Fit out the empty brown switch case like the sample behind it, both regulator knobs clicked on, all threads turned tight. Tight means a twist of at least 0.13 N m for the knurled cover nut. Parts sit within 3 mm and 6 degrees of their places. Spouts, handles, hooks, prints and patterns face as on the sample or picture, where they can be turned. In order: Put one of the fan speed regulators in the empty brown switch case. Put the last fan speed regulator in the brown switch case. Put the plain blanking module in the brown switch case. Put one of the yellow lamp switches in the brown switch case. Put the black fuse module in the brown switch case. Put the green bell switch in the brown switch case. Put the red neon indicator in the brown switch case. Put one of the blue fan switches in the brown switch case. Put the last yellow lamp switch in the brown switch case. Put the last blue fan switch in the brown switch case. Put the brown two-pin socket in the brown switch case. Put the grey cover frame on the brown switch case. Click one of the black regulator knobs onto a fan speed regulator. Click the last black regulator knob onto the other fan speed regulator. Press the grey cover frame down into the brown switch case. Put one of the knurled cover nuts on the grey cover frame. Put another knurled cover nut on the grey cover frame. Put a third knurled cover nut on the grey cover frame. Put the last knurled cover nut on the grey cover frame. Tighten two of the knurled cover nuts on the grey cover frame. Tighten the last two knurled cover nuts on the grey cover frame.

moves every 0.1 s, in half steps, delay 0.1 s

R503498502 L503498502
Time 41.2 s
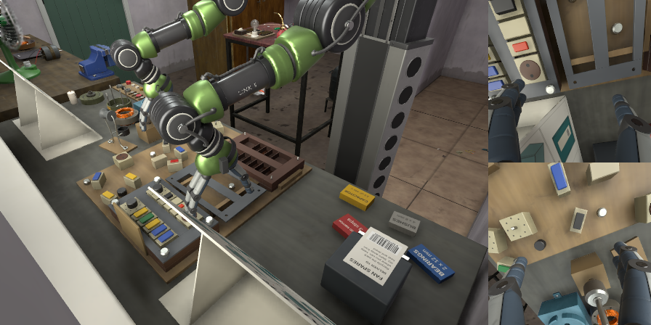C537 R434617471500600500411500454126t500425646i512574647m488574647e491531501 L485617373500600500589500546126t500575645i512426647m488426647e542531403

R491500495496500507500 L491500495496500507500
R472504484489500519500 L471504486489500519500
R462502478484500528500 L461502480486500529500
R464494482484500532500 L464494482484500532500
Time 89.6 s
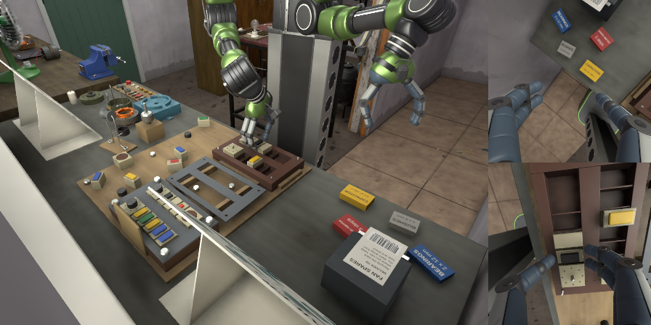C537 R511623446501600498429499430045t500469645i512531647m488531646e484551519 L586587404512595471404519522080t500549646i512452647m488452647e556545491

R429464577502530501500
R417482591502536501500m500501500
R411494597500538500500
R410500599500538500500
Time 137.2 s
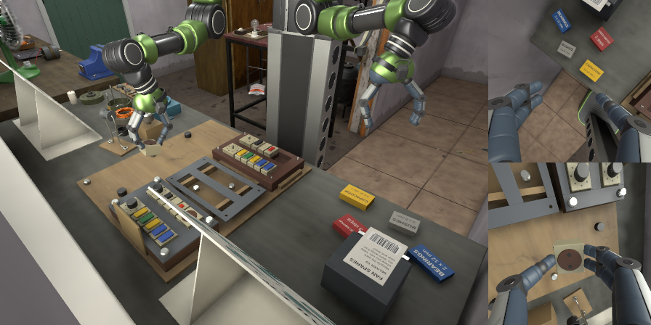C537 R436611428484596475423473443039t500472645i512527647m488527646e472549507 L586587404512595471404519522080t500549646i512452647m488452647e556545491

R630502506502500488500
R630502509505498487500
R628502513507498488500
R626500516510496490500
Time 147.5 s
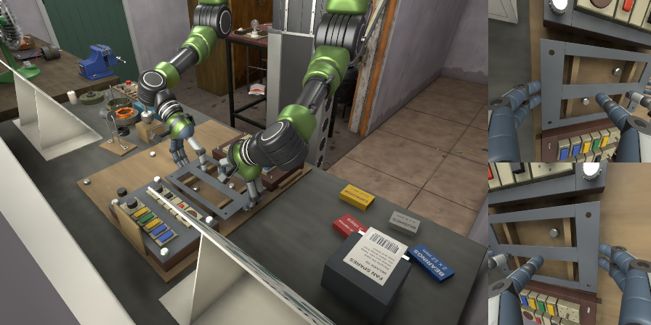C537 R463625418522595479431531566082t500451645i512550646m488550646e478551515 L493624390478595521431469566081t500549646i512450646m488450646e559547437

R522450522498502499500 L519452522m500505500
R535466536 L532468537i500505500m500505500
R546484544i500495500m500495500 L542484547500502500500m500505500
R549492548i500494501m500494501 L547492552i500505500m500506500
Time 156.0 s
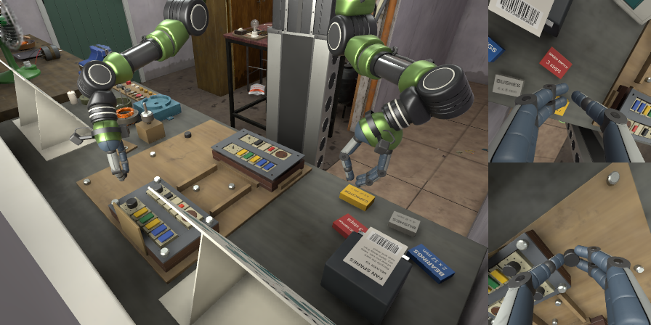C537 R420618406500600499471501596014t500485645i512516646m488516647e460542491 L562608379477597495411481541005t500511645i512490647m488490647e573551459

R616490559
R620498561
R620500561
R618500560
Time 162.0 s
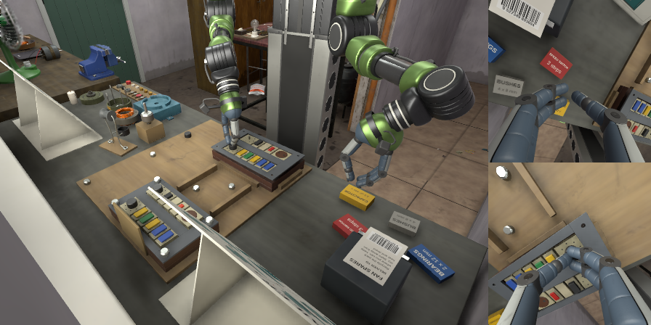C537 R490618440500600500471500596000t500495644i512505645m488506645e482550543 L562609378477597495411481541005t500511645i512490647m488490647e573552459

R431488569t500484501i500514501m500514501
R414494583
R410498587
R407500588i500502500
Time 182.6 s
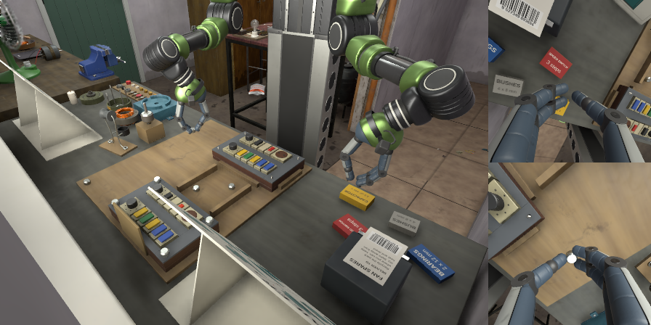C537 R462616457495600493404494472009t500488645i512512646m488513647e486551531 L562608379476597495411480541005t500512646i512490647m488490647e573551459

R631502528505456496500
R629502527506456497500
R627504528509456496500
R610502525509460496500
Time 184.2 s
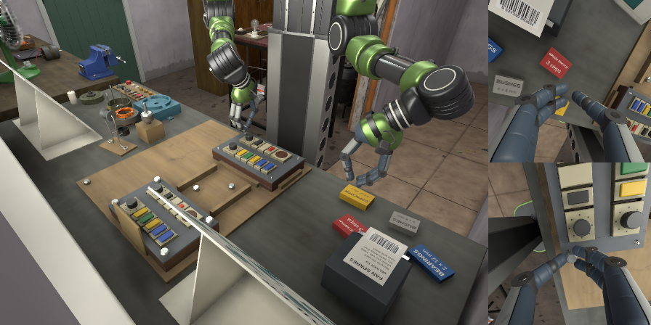C537 R501621465499600499426498433009t500488645i512512646m488513647e482550539 L562608379476597495411480541005t500512646i512490647m488490647e573551458

R503518504
hold
hold
hold
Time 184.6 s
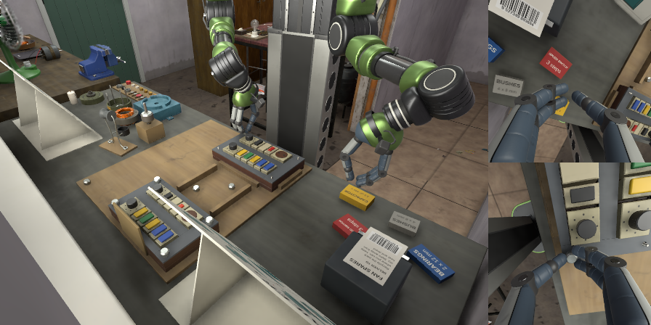C537 R501624465498600498426497433008t500487645i512512646m488513647e482550539 L562608379476597495411480541005t500512646i512490647m488490647e573551458

hold
Rt500502499i500498499m500497498
Rt500500499i500499500m500499500
Rt500498500i500502500m500502500
R501500503t500498500i500503500m500503500
R501500503t500498500i500504500m500503500
hold
Rt500498500i500501500m500501500
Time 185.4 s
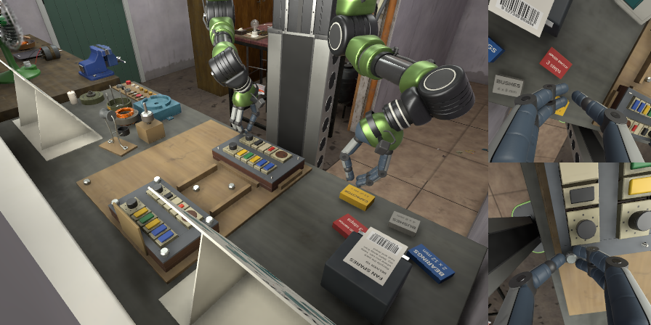C537 R501624465498600498426497433014t500485645i512514646m488516647e482550539 L562608379476597495411480541005t500512646i512490647m488490647e573551458

hold
R499490502m500499500
R497470501500498500500
R478456494492490502500t500497500i500503500m500502500
R445450480477474503500
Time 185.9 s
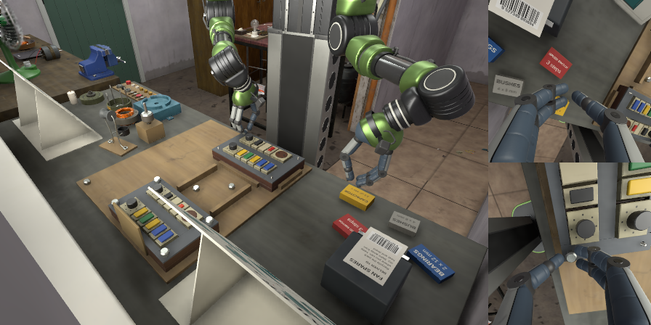C537 R501622465498600498426497433016t500483645i512516647m488516647e482550539 L562608379476597495411480541005t500512646i512490647m488490647e573551458

R419458461467460506500t500498500
R410472436465452510500i500501500
R409484421468446516500
R406492415472438521500
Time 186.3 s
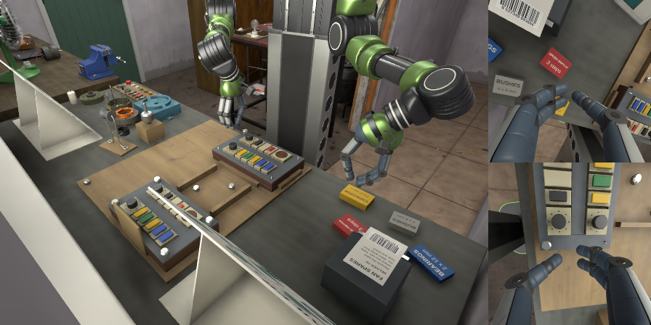C537 R490615459498598481440484421021t500480646i512518647m488518647e484550541 L562608379476597495411480541005t500512646i512490647m488490647e573551458

R397494421481428526500
R390496434491418529500
R389500453503412531500
R387502476516410529500
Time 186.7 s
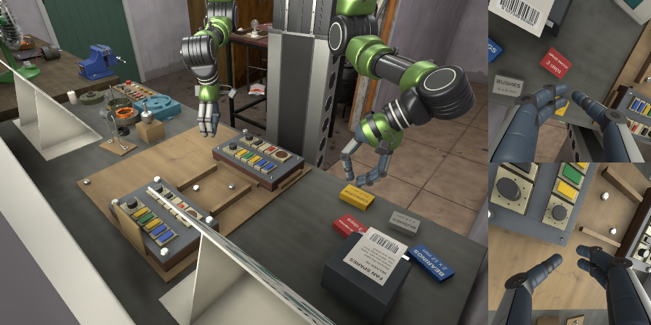C537 R472614445496594467479467408021t500480646i512518647m488519647e484551532 L562608379476597495411480541005t500512646i512490647m488490647e573551458

R388504492530414524500
R385506500542418515500
R385506493545424509500
R380506476542428503500
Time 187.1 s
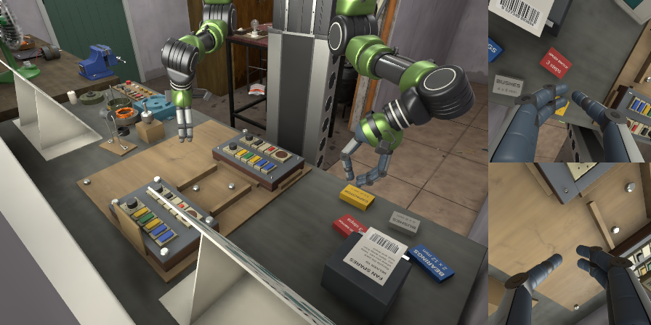C537 R453615442498598479532481407021t500480646i512518647m488519647e482551520 L562608379476597495411480541005t500512646i512490647m488490647e573551459

R378504459529428502500
R376502451517424503500
R377500449507420504500
R378498452503418504500
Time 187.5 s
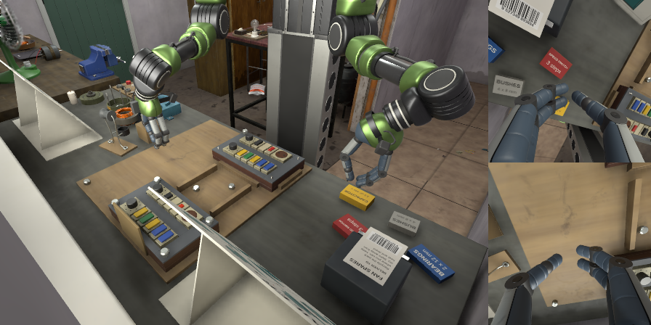C537 R432616436502600498568497427021t500480646i512518647m488519647e475549505 L562608379476597495411480541005t500512646i512490647m488490647e573551459

R378498452501418503500
R377498449498418503500
R375500448498416503500
R376500446498416503500
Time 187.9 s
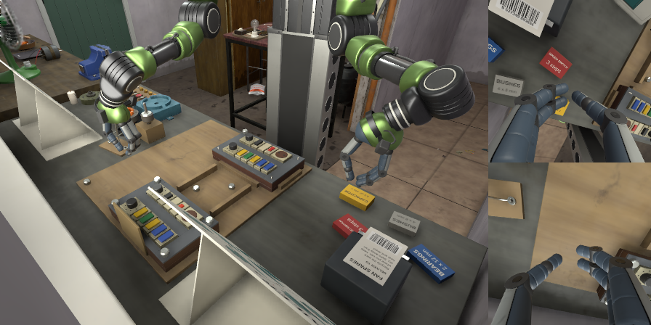C537 R411616428502600501594499467021t500480646i512518647m488519647e468546497 L562608379476597495411480541005t500512646i512490647m488490647e573551459

R382506449498420503500
R390520454496426503500
R414534465496444503500
R447542479496466503500
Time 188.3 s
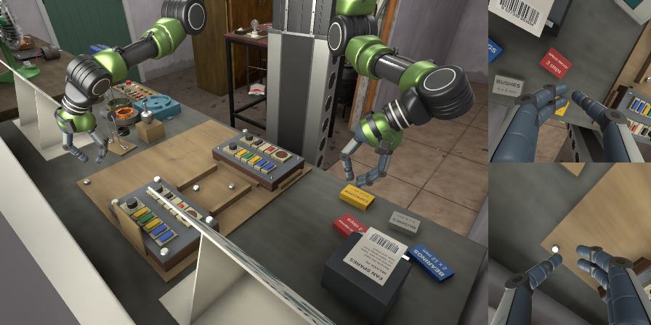C537 R391617419501600501599499514021t500480646i512518647m488519647e457541489 L562608379476597495411480541005t500512646i512490647m488490647e573551459

R480536491497484501500
hold
hold
R502500501
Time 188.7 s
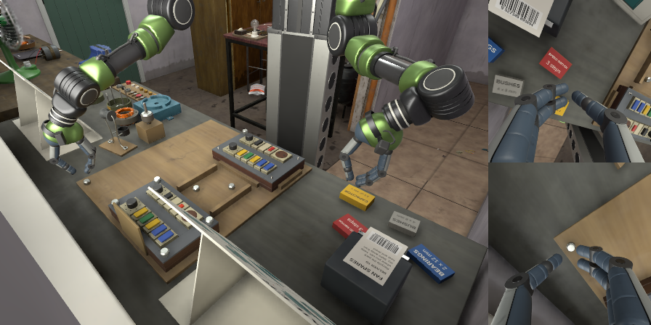C537 R384624417501600501596499529021t500480646i512518647m488519647e451536485 L562608379476597495411481541005t500512646i512490647m488490647e573551459

hold
hold
R499512502
R499524502
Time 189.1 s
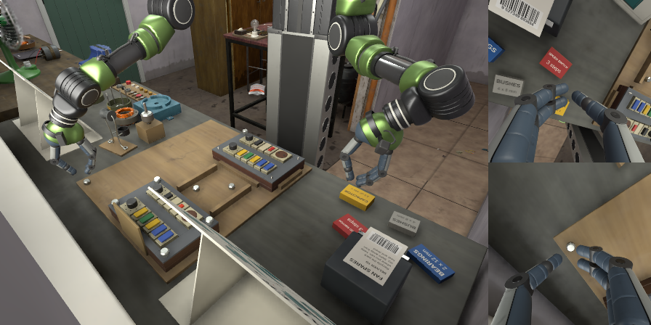C537 R384624416500600500596500529021t500480646i512518647m488519647e451536485 L562608379476597495411480541005t500512646i512490647m488490647e573551459

R501536503
R501542503
R501540503
R501530503t500504500i500496500m500495500
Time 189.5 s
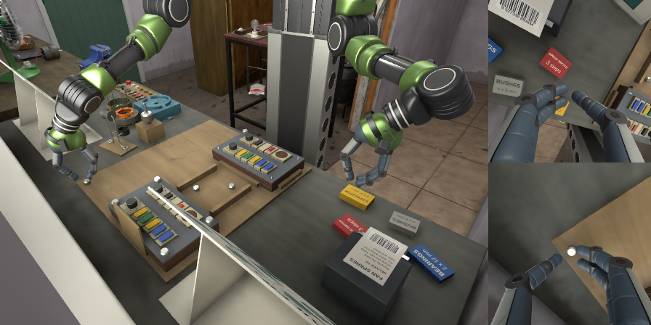C537 R384630417500600500596499529021t500480646i512518647m488519647e449534482 L562608379476597495411480541005t500512646i512490647m488490647e573551459

R501518503t500505500i500495500m500494500
R503510504t500505500i500495500m500494500
Rt500505500i500495500m500494500
Rt500505500i500495500
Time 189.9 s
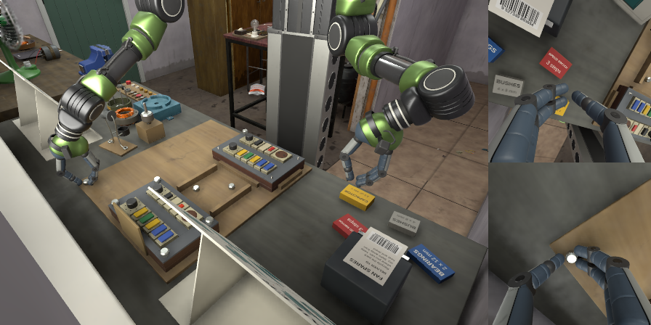C537 R384634416500600500596499529014t500484646i512515647m488516647e446530478 L562608379476597495411480541005t500512646i512490647m488490647e573551459

Rt500505500i500495500m500493499
Rt500502499i500499499m500497498
Rt500505497i500497498m500494497
Rt500505497i500496498m500493497
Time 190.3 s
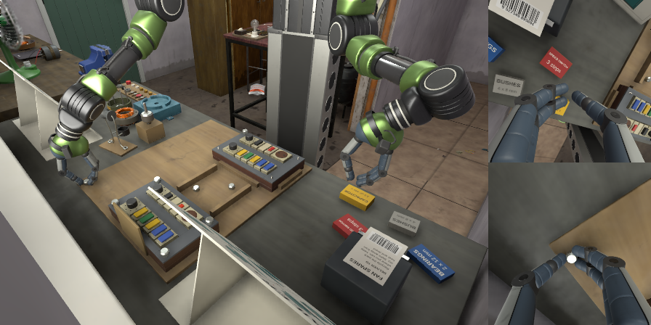C537 R384634417500600500596500529010t500487646i512512647m488515648e445529478 L562608379476597495411480541005t500512646i512490647m488490647e573551459

R501492503i500495498
R501472503
R506442506
R517410507499498502500
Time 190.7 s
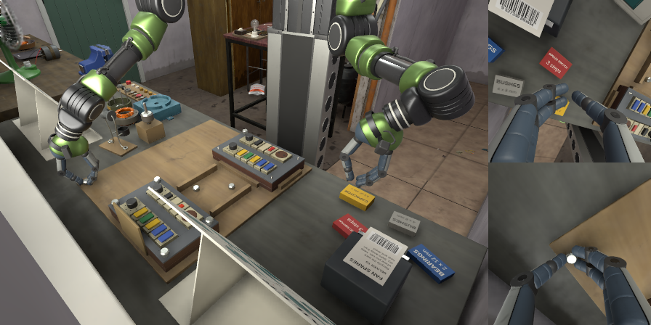C537 R384633416501600500596499529008t500487645i512512646m488513647e446531479 L562608379476597495411480541005t500512646i512490647m488490647e573551459

R542406515499494502500
R578426525500488500500
R609458534501482498500
R625482538501480498500
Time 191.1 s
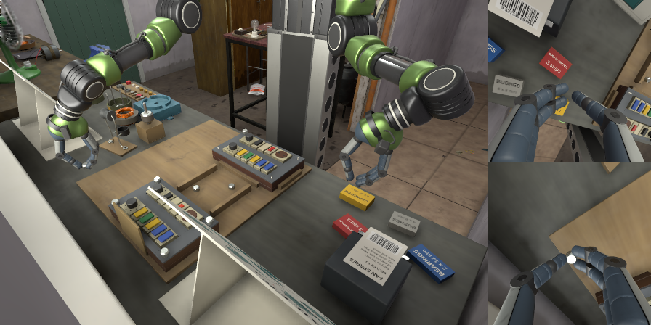C537 R390619418499600500595501532008t500487645i512512646m488513647e457541491 L562608379476597495411480541005t500512646i512490647m488490647e573551459

R630496539500480500500
R629500540500480500500
R630502541500480500500
R630500541501478498500
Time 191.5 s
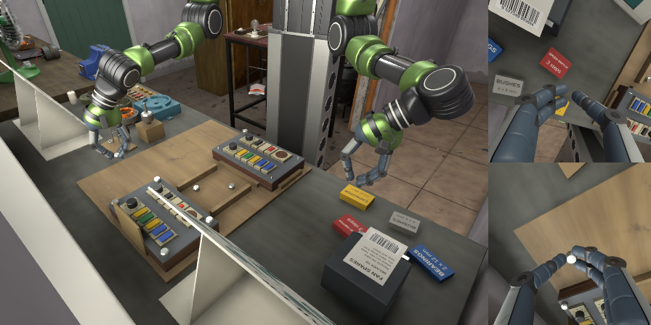C537 R411617424499600500590501543008t500487645i512512646m488513647e472549506 L562608379476597495411480541005t500512646i512490647m488490647e573551459

R630500541501478498500
R629500540501480498500
R629500540499480497500
R629500540499480497500
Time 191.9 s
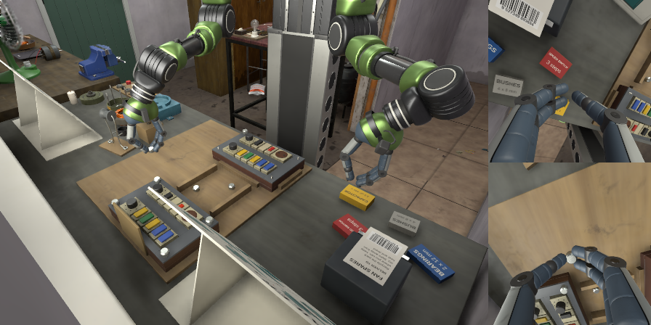C537 R434617431499600500584500554008t500487645i512512646m488513647e481551520 L562608379476597495411480541005t500512646i512490647m488490647e573551459

R629502540501480498500
R629502540500480500500
R627500539500480500500
R625500538499480497500
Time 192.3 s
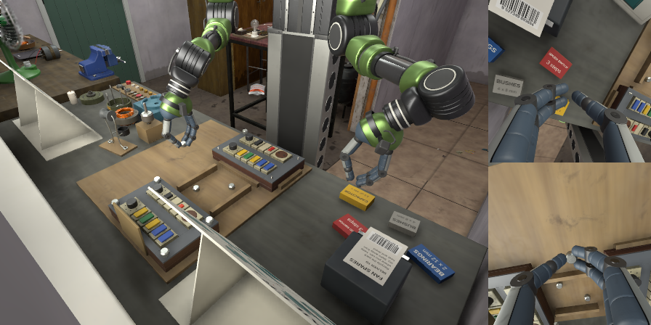C537 R456617437499600500577500564008t500487645i512512646m488513647e484551533 L562608379476597495411480541005t500512646i512490647m488490647e573551459

R611500535499482497500
R587500528499486497500
R558500519501490498500
R529500509
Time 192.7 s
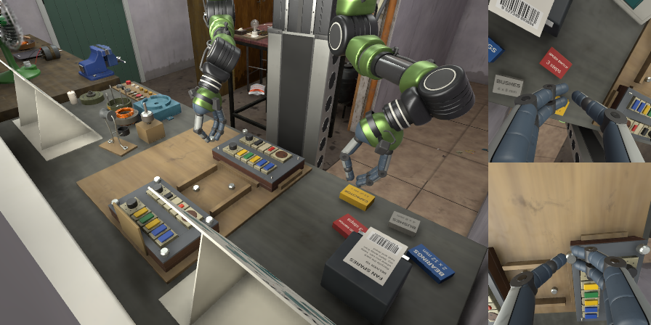C537 R476617443499600500570501572008t500487645i512512646m488513647e482550541 L562608379476597495411480541005t500512646i512490647m488490647e573551458

hold
Rm500495499
hold
hold
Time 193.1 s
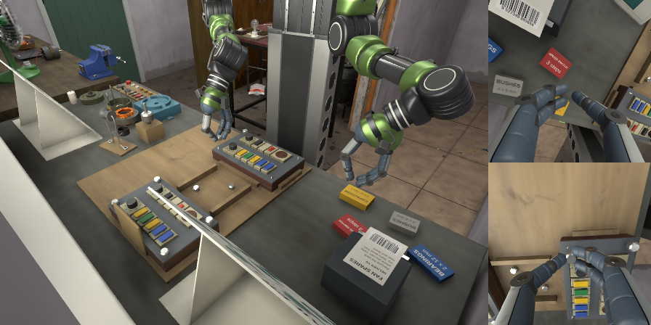C537 R480617444500600500568500573008t500487645i512512646m488513647e481550542 L562608379476597495411480541005t500512646i512490647m488490647e573551458

R497512501
R495524497
R493530496
R495528497502500501500
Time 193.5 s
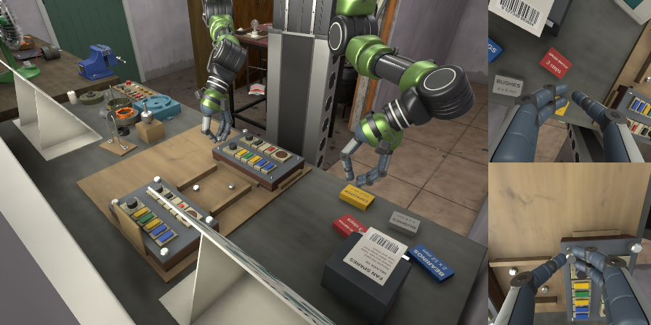C537 R479619444500600500568500573008t500487645i512512646m488513647e481550542 L562608379476597495411480541005t500512646i512490647m488490647e573551458

R496522500
R499516502
hold
R501504503
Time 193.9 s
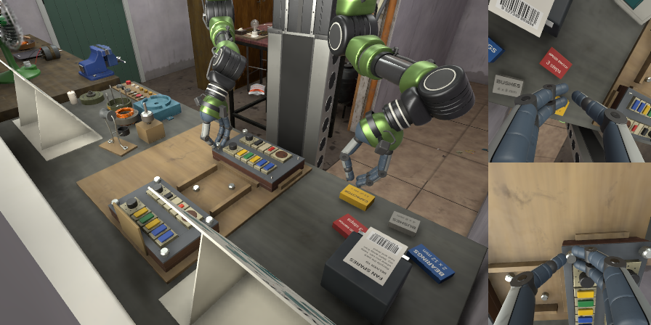C537 R478623443500600501568499573008t500487645i512512646m488513647e481550540 L562608379476597495411480541005t500512646i512490647m488490647e573551458

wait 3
Rt500503499i500498499m500498499
Rt500501500i500499500m500499500
Rt500498500i500502500m500502500
Rt500497500i500503500m500503500
hold
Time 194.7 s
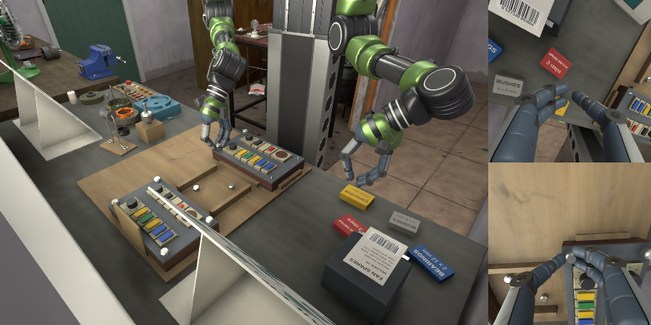C537 R478624443500600501568499573011t500486645i512512646m488514647e481550540 L562608379476597495411480541005t500512646i512490647m488490647e573551458

hold
Ri500502500
hold
R500490500t500499500
R500472500
R493458480498504499500t500497500i500503500m500502499
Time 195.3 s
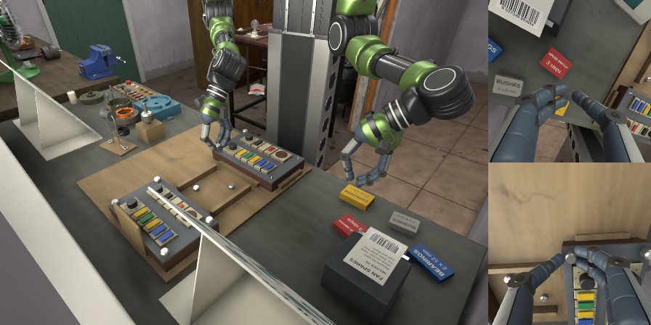C537 R478624443500600501568499573015t500484645i512515646m488516647e481550540 L562608379476597495411480541005t500512646i512490647m488490647e573551458

R480454450498508499500
R469462416500512500500
R463478394500514500500m500501500
R457490384500514500500
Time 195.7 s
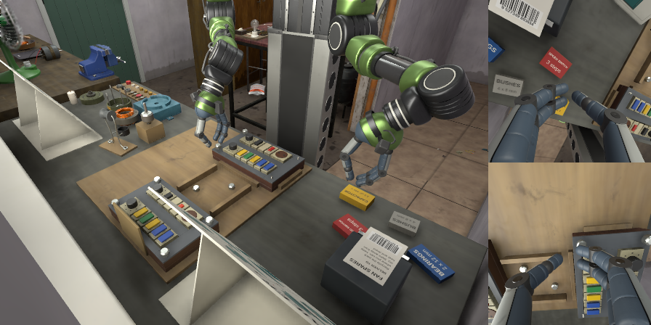C537 R476617436500600501571499571020t500481645i512518646m488518646e482551534 L562608379476597495411480541005t500512646i512490647m488490647e573551458

R457496381497516501500
R457506389497516501500
R463522399497514501500
R472534424499510502500
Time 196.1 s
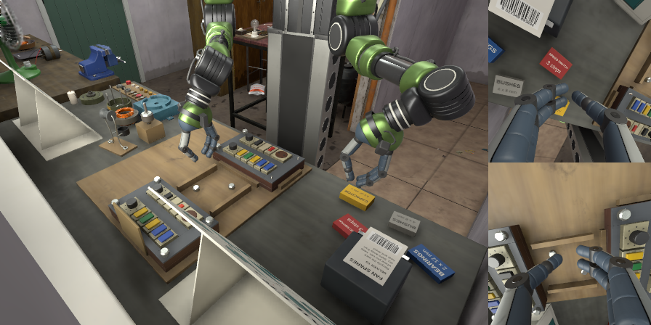C537 R468616416500600500577500564021t500481645i512518646m488518646e483551513 L562608378476597495411480541005t500512646i512490647m488490647e573551458

R483540456
R494534483
R498520499498502499500
hold
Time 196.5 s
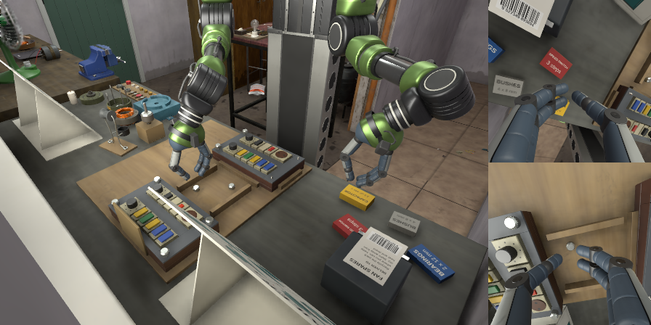C537 R465623405500600501580500560021t500481645i512518646m488518646e482548500 L562608379476597495411480541005t500512646i512490647m488490647e573551459

hold
hold
hold
R499512502
